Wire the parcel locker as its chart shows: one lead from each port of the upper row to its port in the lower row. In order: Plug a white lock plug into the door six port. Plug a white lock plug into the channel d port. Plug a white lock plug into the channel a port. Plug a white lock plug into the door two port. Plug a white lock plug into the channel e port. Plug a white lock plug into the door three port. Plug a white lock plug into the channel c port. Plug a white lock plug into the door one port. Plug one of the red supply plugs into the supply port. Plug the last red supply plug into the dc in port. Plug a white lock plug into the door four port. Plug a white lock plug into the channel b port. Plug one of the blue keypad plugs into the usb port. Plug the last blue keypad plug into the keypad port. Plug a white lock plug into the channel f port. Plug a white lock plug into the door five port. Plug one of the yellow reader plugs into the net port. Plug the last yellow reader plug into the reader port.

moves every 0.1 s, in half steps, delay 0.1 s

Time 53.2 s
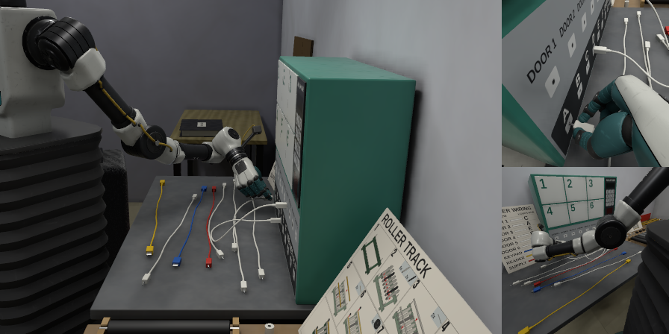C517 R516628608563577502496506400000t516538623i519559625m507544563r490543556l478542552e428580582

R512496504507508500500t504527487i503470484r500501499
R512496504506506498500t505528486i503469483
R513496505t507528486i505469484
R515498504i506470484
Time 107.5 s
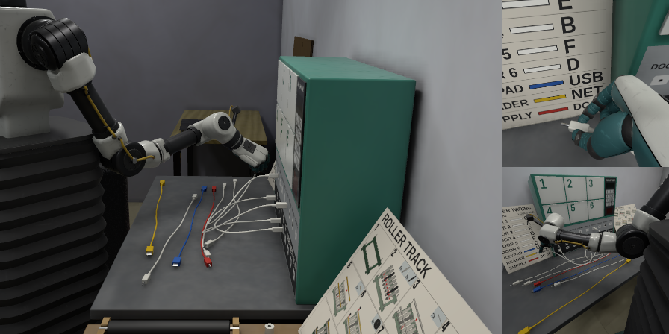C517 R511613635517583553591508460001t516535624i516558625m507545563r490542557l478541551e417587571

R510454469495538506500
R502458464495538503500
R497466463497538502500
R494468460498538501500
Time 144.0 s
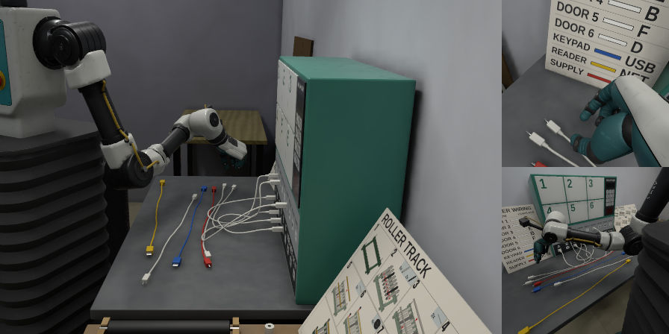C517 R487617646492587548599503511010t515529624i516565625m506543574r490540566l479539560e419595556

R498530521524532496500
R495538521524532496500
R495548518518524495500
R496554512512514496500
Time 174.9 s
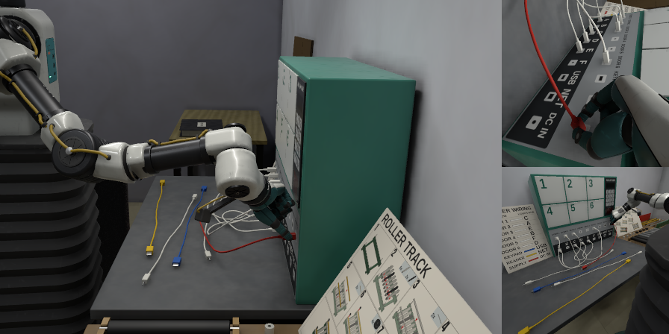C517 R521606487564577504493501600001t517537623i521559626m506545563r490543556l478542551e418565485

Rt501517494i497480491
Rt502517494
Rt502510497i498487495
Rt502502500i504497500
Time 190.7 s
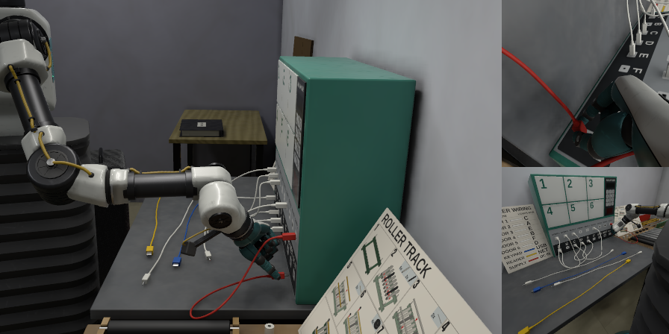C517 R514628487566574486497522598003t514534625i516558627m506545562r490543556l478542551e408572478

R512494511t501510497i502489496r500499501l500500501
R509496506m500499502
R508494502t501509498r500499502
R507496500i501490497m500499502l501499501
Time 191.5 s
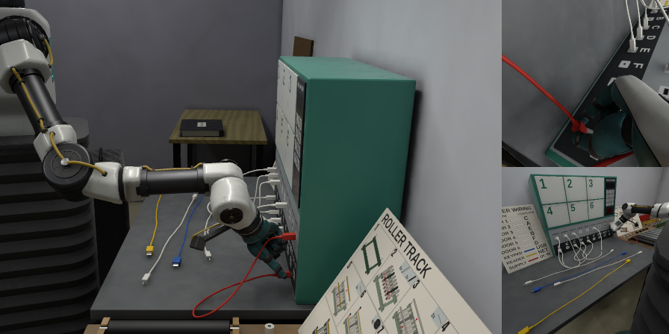C517 R518628488563576484497523597003t515533625i516558626m506544565r490542558l478541553e413572482

Rt501512497i502487496m500501499r500501499l500501499
Rt501514496i502486495m500501498r500501498
Rt502518494i503482493
R506496501499498498500t503529488i505472487m500499500r500499500
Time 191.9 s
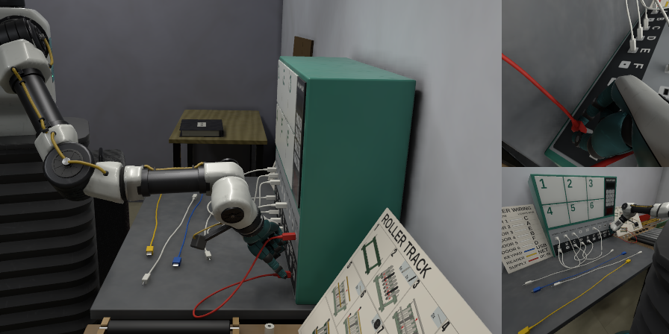C517 R518628488562577485496523597003t515533625i516557626m506545564r490543557l478541552e414572482

R508496502t505537482i508464480
R510494500497496499500t505537482i508463479m500500499r500500499
R513494501496496501500i507463479l500500499
R513494501496496501500
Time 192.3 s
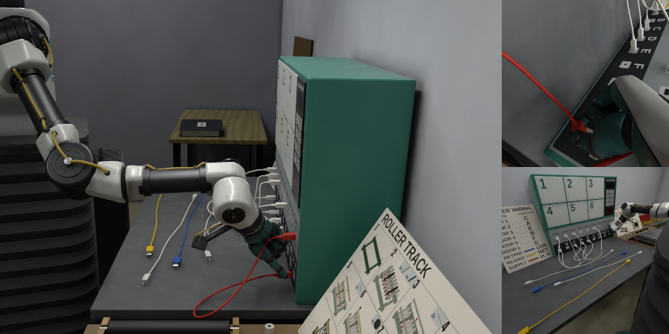C517 R519628488563577485494524597001t515535625i516557626m507545564r490542557l478542552e416572484

R516494501
R517496500
R518494502
R520494501
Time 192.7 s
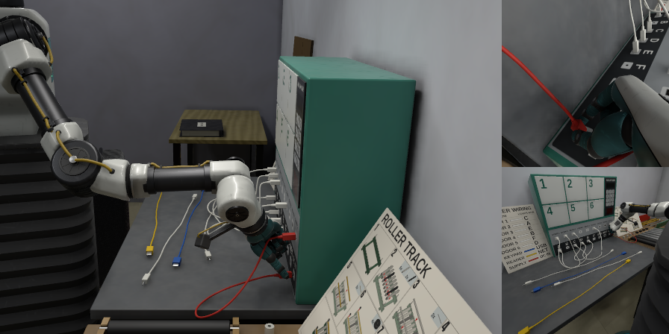C517 R519628488562577485492525596001t516535625i517557626m507545563r490543556l478542551e417572485

R523494501
hold
hold
R513496498498500497500
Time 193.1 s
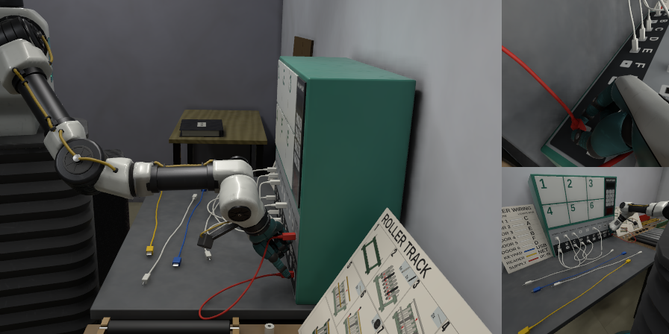C517 R521628488562577485492525596001t518535625i517557627m507545563r490543556l478542551e419571486

R513496498
Rt502533484i507464481
R507496500505506497500t501529487i506468484
R498498501509512496500t500527489i505470486
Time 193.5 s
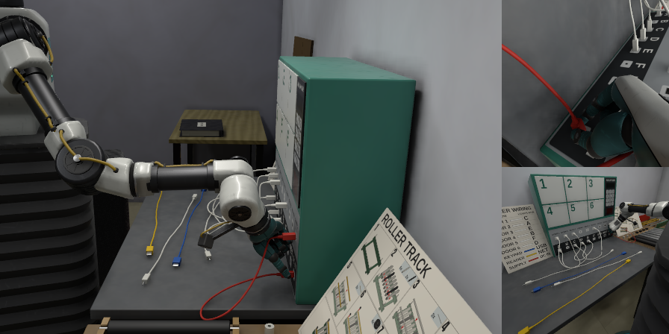C517 R521628488562577485492525596001t518536624i516558627m507545563r490543556l478542551e418571486

R494498502t501525490i505472488
R492498503t501523491i504474489
R492496503t502523492
R494496502t502520493i504477491
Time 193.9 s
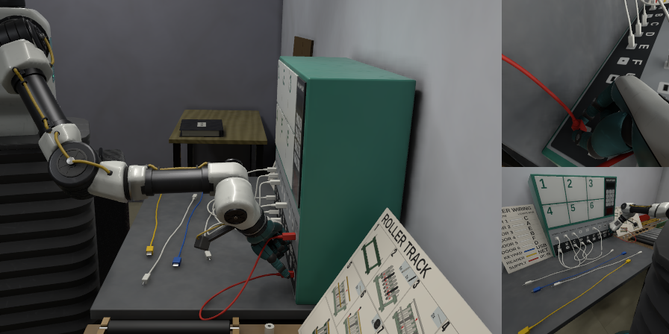C517 R520628488563576485497522598002t515535625i517558627m507545563r490543556l478542551e415572483

Rt502522492i503476490
Rt502522492
Rt502518494i504480493
Rt502513496i503486495m500500502r500500502l501500501
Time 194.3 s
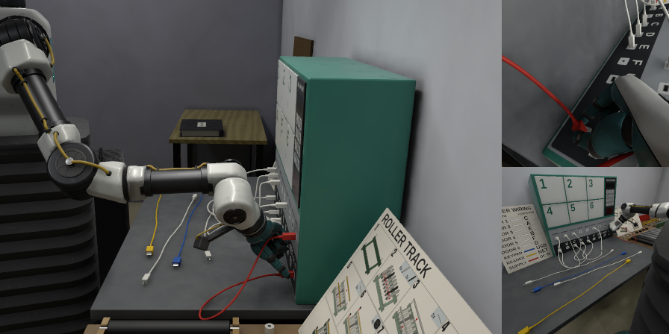C517 R520628488563576485497522598002t514535625i516558627m507545563r490543556l478542551e415572483

Rt501502499i501498498m500497504r500499504l501499503
Rt500494499i497507498m500500508r500499506l501498507
Rt500493499i498508498m500498508r500499504l500498504
Rt500493500i498508499m500500503
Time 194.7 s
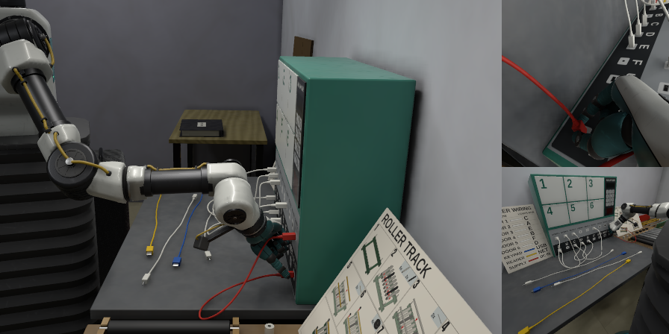C517 R520628488563576485497522598006t515532624i516561625m507543569r490541561l479540556e414572483

Rt500496500i499504500m500500502r500500502l500500502
Rt501499500m500500502
R494494502500502500500t500501500i500499500r500500502
R470482509500506500500t500501500i500499500m499500502r500500502l500500502
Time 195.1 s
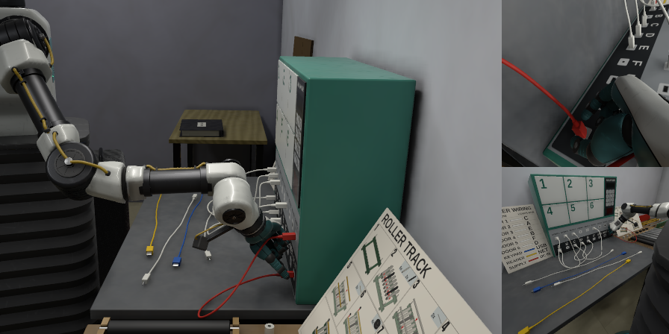C517 R519628488563576485497522598013t515527624i515567625m507543573r490541563l478539558e414572483

R442466518503512501500
R427452536504522502500r500499501
R428444547507532503500r500499501l501500500
R435444550508536502500m500501500
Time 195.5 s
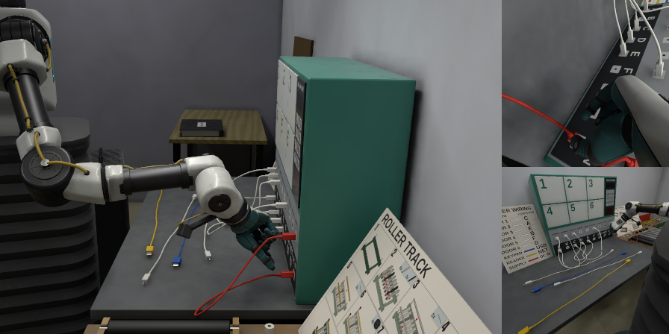C517 R508621493560577479509520598012t515528624i515566625m506543574r490541565l478539560e399572471

R440448544507538500500
R445454533505538497500
R447462522505538494500
R448468509504538492500
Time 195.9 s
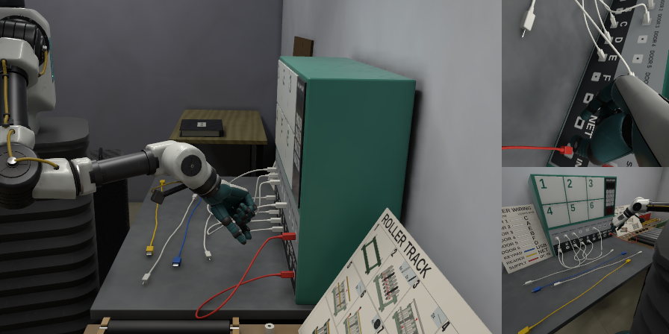C517 R495611500553578467535515593012t515528624i515566625m506544574r490540566l479539559e388569465

R451474500500538490500
R455476492498538489500
R457476491499536491500
R459472490498538494500
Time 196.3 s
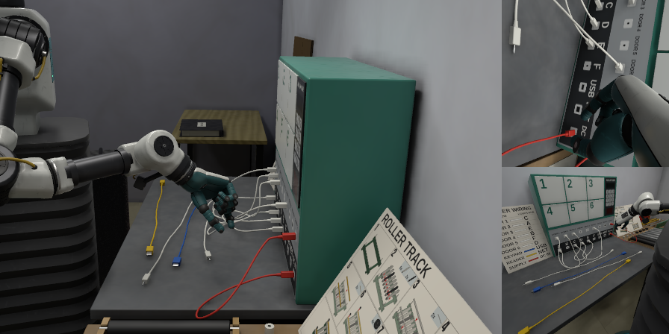C517 R485606499548575454559511580012t515528624i515566625m506544574r490540566l479539559e379569463

R462468490499538496500
R468460493504538499500
R474458494507536503500
R484470499505522504500
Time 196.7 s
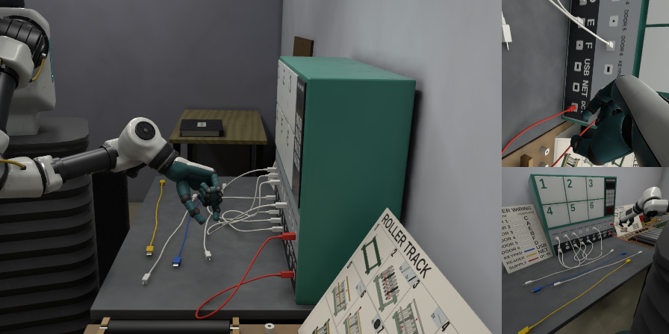C517 R477599496536575445578508562012t515528624i515566625m506544574r490540566l479539559e377569463

R494488502
hold
hold
hold
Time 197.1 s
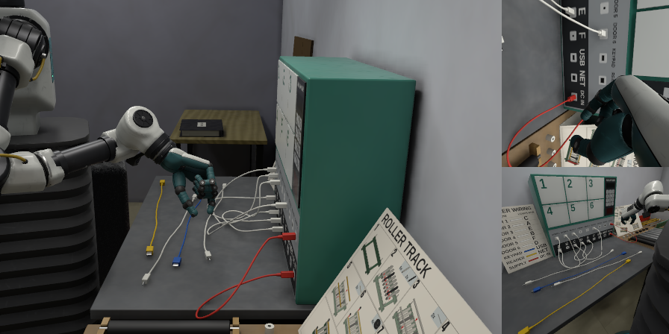C517 R475597495531576444582508557012t515528624i515566625m506544574r490540566l479539559e378568462

hold
R503498505
R505500507
R505500507
hold
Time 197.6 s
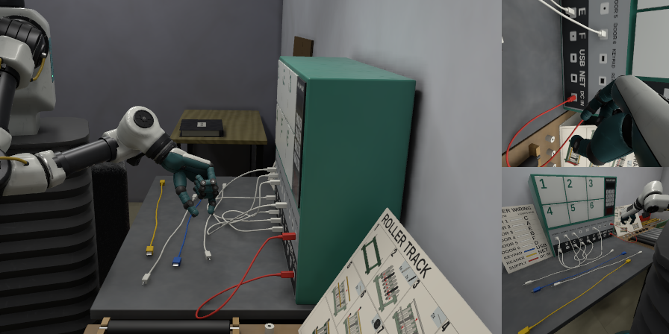C517 R476597496531576444582508557012t515528624i515566625m506544574r490540566l479539559e378570464

hold
hold
B500500506
B500500520
B500500538
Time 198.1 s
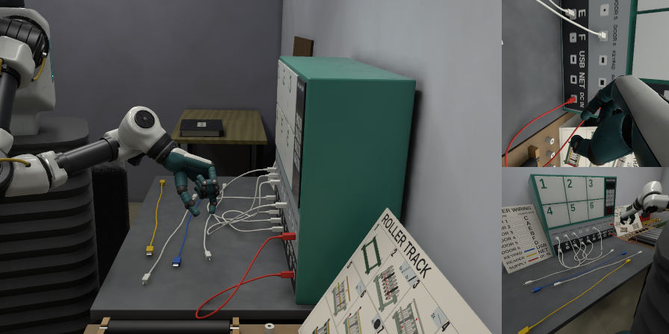C517 R477597499533576444580508559012t515528624i515566625m506544574r490540566l479539559e381570464

B500500552
B500500563
B500500566
B500500562
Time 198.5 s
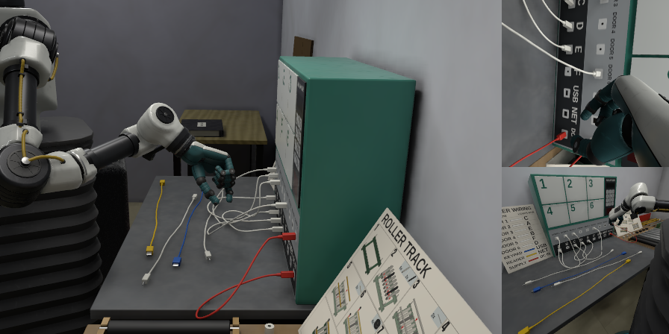C517 R487597520542576451570508571012t515528624i515566625m506544574r490540566l479539559e397570470

B500500554
B500500540
R498498504 B500500521
hold
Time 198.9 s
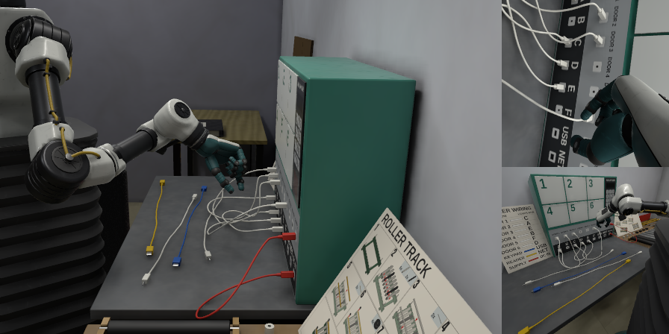C517 R492597536547576456560509579012t515528624i515566625m506544574r490540566l479539559e409570476

hold
R497502502500502500500 B500500500
R487520502499510503500t500503500i500497500
R476542504499520506500t501508498i501492498m500500498r500500498l500500498
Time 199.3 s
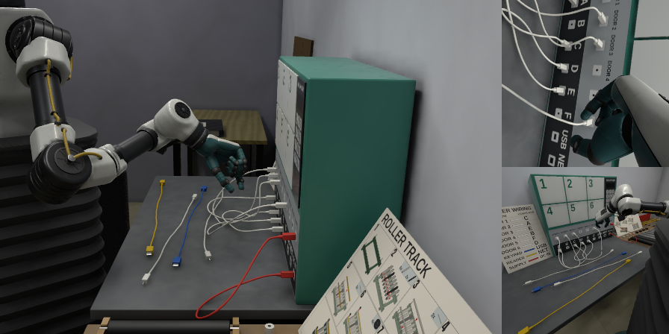C517 R491599536545577455562509578012t515528624i515566625m506544574r490540566l479539559e406575480

R470550506501528504500t501504499i501496499m501500500r499500500l500499500
R467546506502534503500t500498501i500501501m500500501r500500501l500500501
R468542500503536501500l500500501
R472538498501538497500i499503501
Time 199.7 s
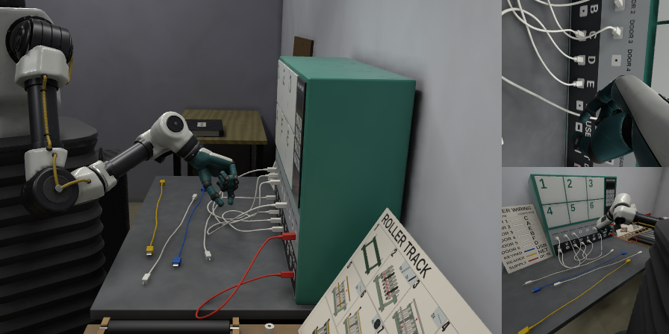C517 R484609536532579447578509562009t515530624i515564626m506544574r490540566l479539560e392591499

R472540498501538494500t500499500
R473540499500538493500
R471544496499538491500
R471550493496536488500
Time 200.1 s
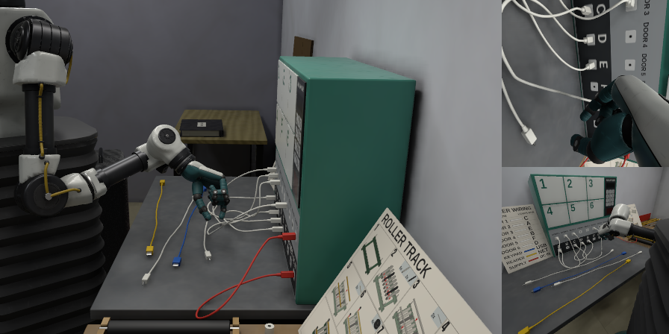C517 R478618535520578440593505538011t515529624i515565626m506544574r490540566l479539560e381596514

R475560493496528488500
R485568496497516492500
R493554500
R498524501499502498500
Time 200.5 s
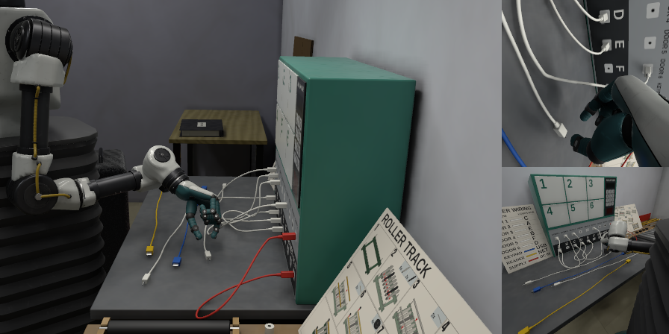C517 R474631534516575436597500524011t515529624i515565626m506544574r490540566l479539560e375596518

hold
R499496503500500500500
hold
R502506492
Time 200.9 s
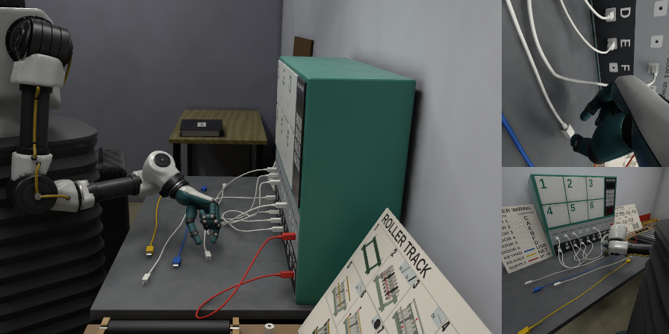C517 R474631534516575436597500524011t515529624i515565626m506544574r490540566l479539560e375596518

R507520478500498500500
R507528475
R504530485500498500500
R499522496
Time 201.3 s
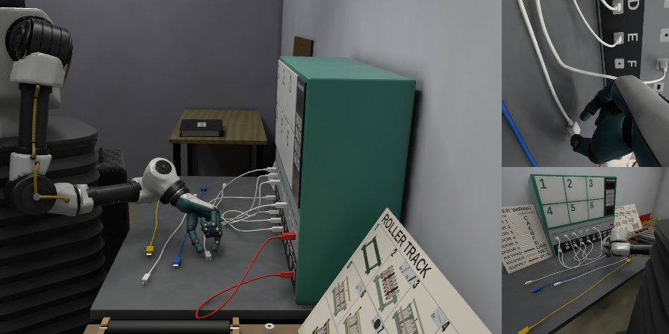C517 R475637529516576437597500525011t515529624i515565626m506544574r490540566l479539560e376595513

hold
hold
R499500503
Rt501502500i500498500
Rt501505500i501494500
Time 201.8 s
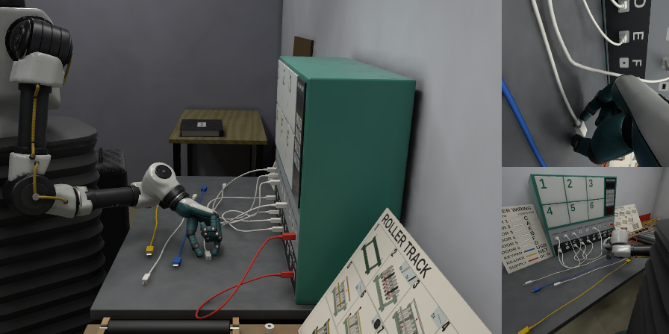C517 R475638529517575436597500525011t514529624i515565626m506544574r490540566l479539560e376595513

hold
Rt501505500i501493500
Rt500505500i501493500
Rt500505500i501492500
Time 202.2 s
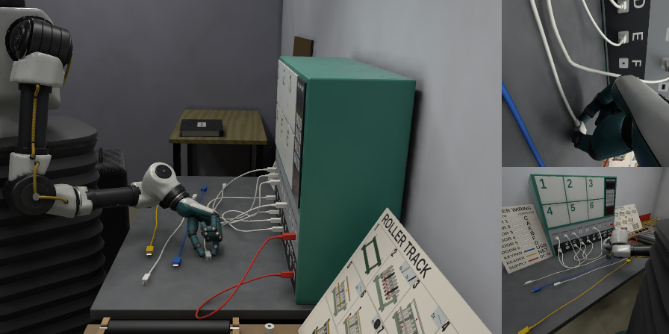C517 R475638529517575437597500525003t515534625i515560627m506544574r490540566l479539560e376595513

Rt500501500i501493499
Rt501505498i502492497m500500499r500500499
Rt501510496i502488495m500500497r500500497l500500498
Rt501513495i502486494l501500497
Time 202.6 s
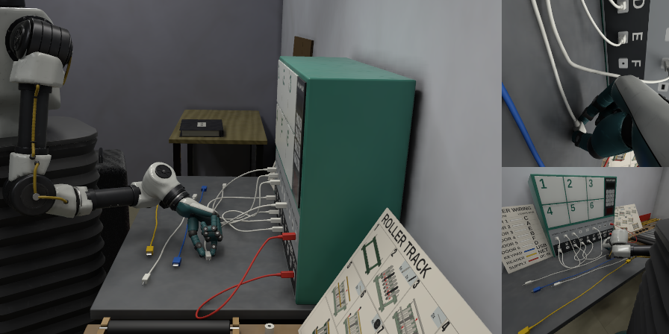C517 R475638529517575437597499525002t515535624i516558626m506544573r490540565l479539559e376595513

Rt501512496m500500497r500500497
Rm500500497r500500497l501501497
Rm500500497
Rm500500497r500500497l500500498
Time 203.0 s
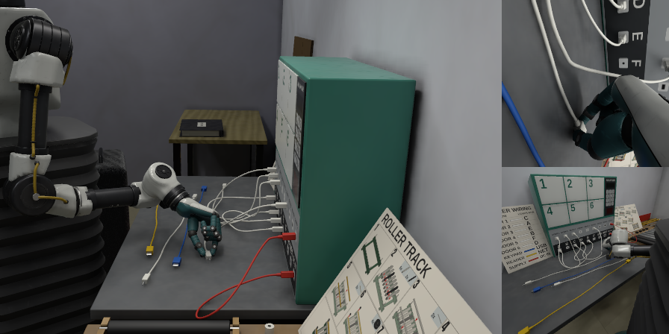C517 R475638529517575437597499525001t515535624i516558626m506544569r491540561l479540555e376595513

Rm500500497r500500497l500500498
hold
R497482509501496502500t502517494i503482493m500500497r499501497l500501498
R495454521503488501500t502518493i503480492m500500497l500501498
R498428518506478498500t502516495i503483494
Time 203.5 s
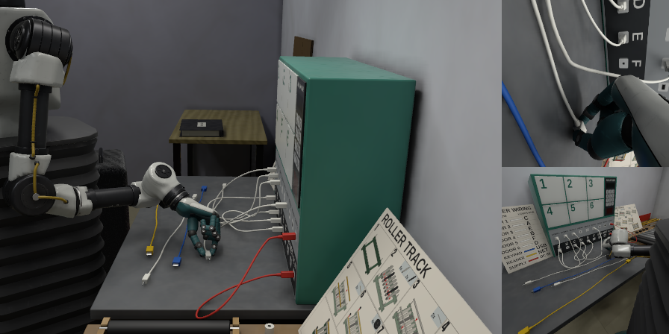C517 R475636530518576437596500528001t515535624i516558626m506544566r490541558l479540553e375595513

R502416503508468497500t502510497i502488496m500501497r500501499l500501499
R510414493508462497500t502508498i502490497l500501499
R514418493507460500500t501508498r500502499
R517428503506460501500
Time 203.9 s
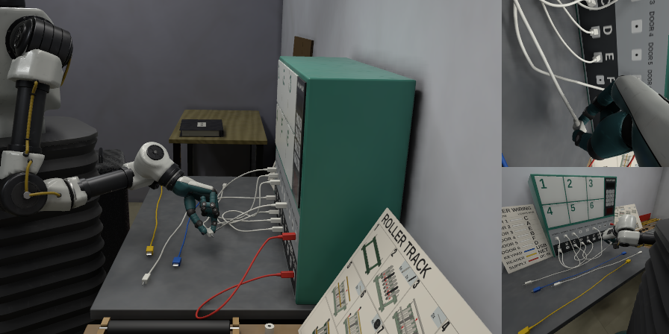C517 R477619531533578447587496549002t516535624i516558626m506545563r490542557l478542551e378589495

R520434515502460499500t501509497
R523444530501460497500
R526452541499460498500
R530460550496460498500
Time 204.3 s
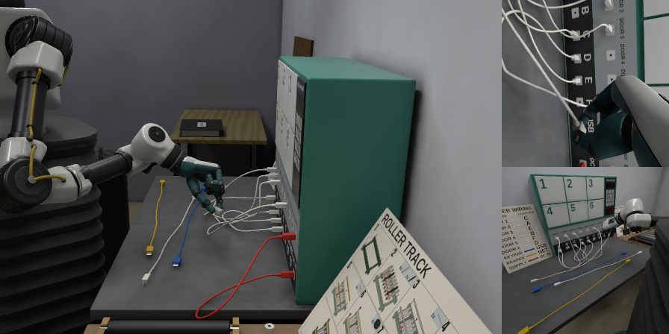C517 R482607535547579460569495572002t515534624i516558626m506545562r490543556l478542551e392575476

R533468555495462496500
R534472559495462496500t501511497i501489496
R534476559495460496500t502513496i502487495
R534478557497460495500t502515495i503485494
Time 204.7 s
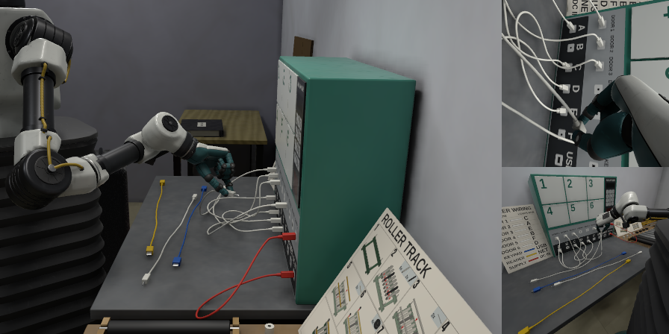C517 R489601546558576472547497588002t515534624i516557626m506545562r490543556l478542551e401576479

R532484551498460497500t502517494i503484494
R531490544497460499500t502519493i502482493
R530494540497460499500
R538506534497462502500
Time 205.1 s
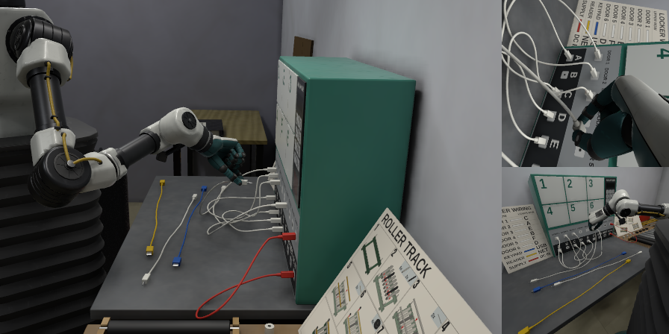C517 R496598556565575488519499598001t515535624i516557626m506545562r490543556l478542551e411573480

R552520530498464504500i504481492
R562530523499474503500
R563536515500488500500
R545528508500496500500
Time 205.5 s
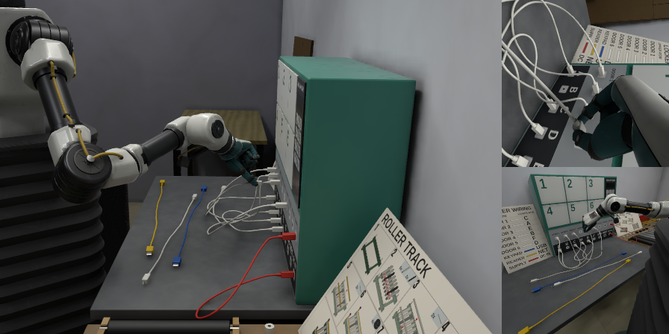C517 R507603562565576501498500600001t515535624i520557626m506545562r490543556l478542551e418576488

R519512504
Rt505518494i499481492
Rt506513496i498486495
Rt506508498i498491497
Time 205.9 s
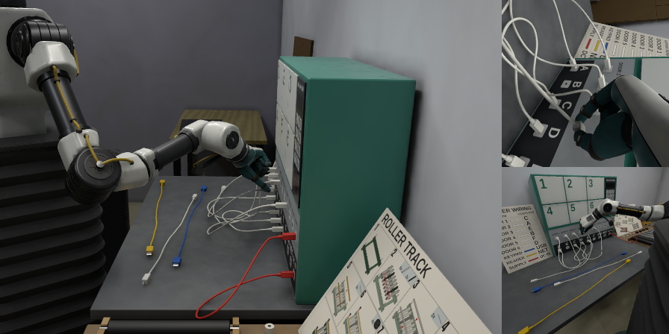C517 R511606562565576502497500600001t514535624i518557626m506545562r490543556l478542551e419577491

Ri500491497
Rt502509497i501491497
R498496501t500510497
hold
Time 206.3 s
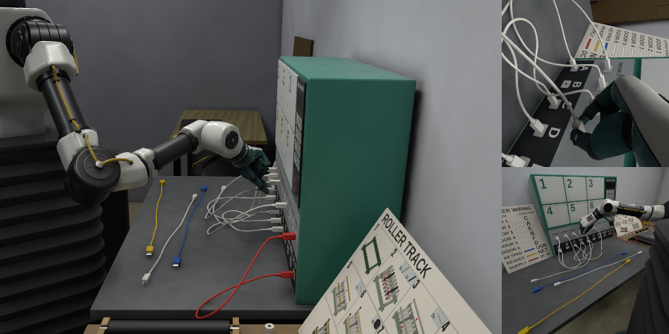C517 R511606562565576502497500600002t518535624i516558626m506545562r490543556l478542551e419577490

hold
R498498501500498500500
R498498501500492500500
R498496501501486497500
